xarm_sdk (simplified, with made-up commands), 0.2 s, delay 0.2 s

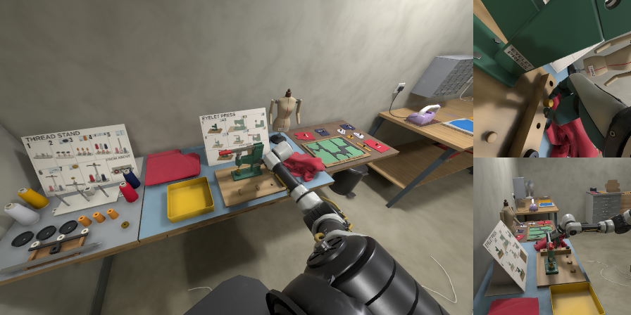R 473 -617 69, -12 -32 -94, 93 -37 1, 12, tips 16 28 124, 16 65 125, 6 46 64, -10 41 57, -22 42 51. Base. Head -35 39. Camera 74 -55 676, 62 -44 -65, -57 -82 1
arm.set_servo_cartesian([473.2, -617.0, 69.3, 179.6, 19.9, 68.1])
arm.set_gripper_position(110)
arm.move_thumb(15.7, 27.6, 123.8)
arm.move_index(16.0, 64.5, 125.4)
arm.move_middle(6.5, 45.5, 63.7)
arm.move_ring(-9.7, 40.9, 57.5)
arm.move_little(-22.1, 41.7, 51.4)
base.move(0.0, 0.0, 0.0)
head.move(-35.1, 39.1)

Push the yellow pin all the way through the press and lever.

arm.set_servo_cartesian([473.4, -616.8, 69.4, 179.6, 19.9, 68.1])
arm.set_gripper_position(0)
arm.move_thumb(14.8, 36.1, 123.7)
arm.move_index(16.0, 55.7, 124.7)
arm.move_middle(6.4, 43.3, 74.8)
arm.move_ring(-9.7, 40.2, 66.3)
arm.move_little(-21.0, 39.0, 59.8)
base.move(0.1, -0.1, 0.0)
